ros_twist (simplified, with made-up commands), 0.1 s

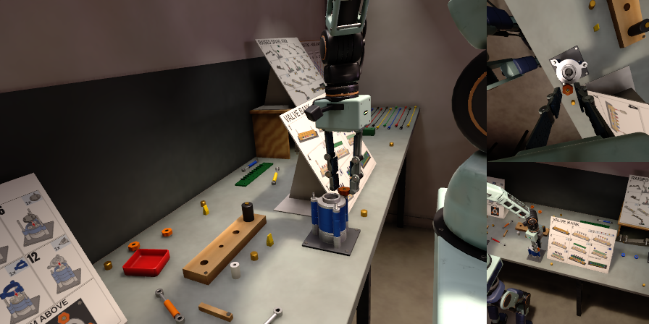R 271 -263 128, -1 1 -100, 98 -19 -1, 33. Base. Camera 112 389 411, 50 -80 -31, -86 -49 -12

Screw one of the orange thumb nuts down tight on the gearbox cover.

twist: {linear: {x: 0.000, y: 0.000, z: 0.000}, angular: {x: 0.00, y: 0.00, z: 0.05}}
gripper: {position: 0.009}
cmd_vel: {linear: {x: 0.000, y: 0.000}, angular: {z: 0.00}}
